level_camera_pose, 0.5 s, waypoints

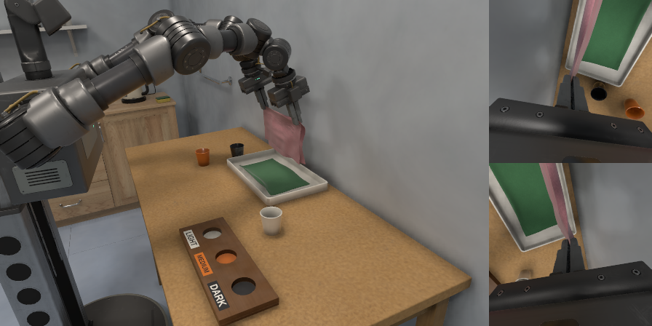R 142 296 991, 28 95 12, 88 -30 37, 2. L 54 295 1199, 28 95 12, -87 30 -38, 2. Base. Camera 526, -2 40 92, 100 6 0
R536574498528595512588470537002 L513574550528595512413530462002 B500500500

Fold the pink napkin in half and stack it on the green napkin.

R541574499531594513586466537004 L519574551531594513414534463005
